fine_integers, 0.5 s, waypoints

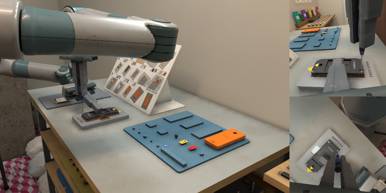R 464 -177 115, 0 0 -100, -16 99 0, 13. L 505 -216 40, -27 -90 -33, -96 29 0, 0. Base. Camera -183 -811 402, 82 47 -33, 50 -87 0
46387,-17735,11535,2566,-31301,14,1257,50500,-21578,3965,11968,-16132,8489,0,0,0,0

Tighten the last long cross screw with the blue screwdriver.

46236,-17614,11552,20292,-23973,3,8,50483,-21603,3935,11971,-16138,8482,0,2,-1,-1
